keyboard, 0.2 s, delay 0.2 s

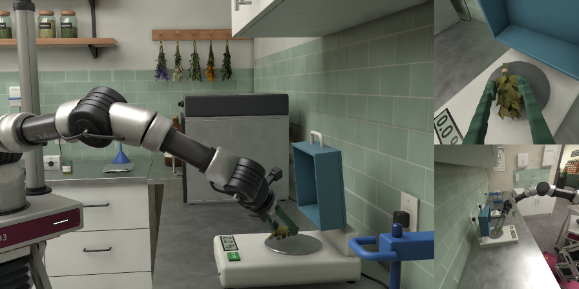R 164 365 1082, 42 63 65, 84 0 -54, 39. Camera 484, 0 13 99, 100 2 0

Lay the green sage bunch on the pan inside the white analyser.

> d1 f5 s1 x10
